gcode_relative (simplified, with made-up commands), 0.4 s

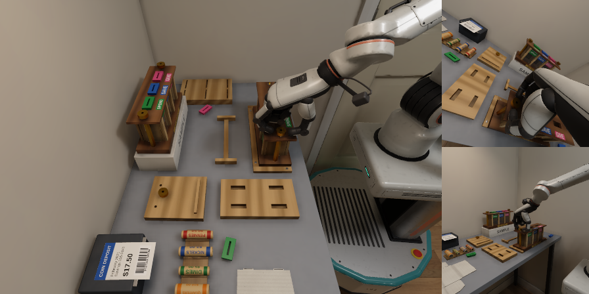R 504 136 133, 2 -1 -100, 100 -8 2, 20, tips 24 37 154, 24 96 156, 9 62 105, -14 57 94, -30 55 85. Base. Camera 610 644 620, 9 -67 -73, -100 -10 -3

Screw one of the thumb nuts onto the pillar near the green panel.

G91 G1 X0.8 Y0.9 Z0.4 A-0.1 B-0.1 C16.4 S20.2
